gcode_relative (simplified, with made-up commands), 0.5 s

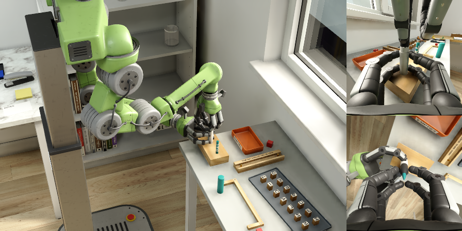R 443 -79 127, 0 0 -100, 46 -89 0, 20, tips 18 -18 146, 18 17 145, -18 8 142, -18 -8 142. L 457 -69 67, 57 -82 0, -82 -57 0, 12, tips 18 14 145, 18 -14 146, -18 -15 146, -18 14 145. Base. Camera -183 -1490 1382, 25 75 -61, 95 -33 -1

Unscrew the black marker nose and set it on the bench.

T1 G91 G1 X2.8 Y18.0 Z-0.7 A-0.1 B0.0 C-61.8 S25.1
T1 M100 (thumb) 0.0 -2.3 1.0
T1 M100 (index) 0.0 2.5 0.9
T1 M100 (middle) 0.0 11.3 4.0
T1 M100 (ring) 0.0 -11.3 3.9
T2 G91 G1 X0.0 Y0.0 Z0.0 A0.0 B0.0 C0.0 S0.4
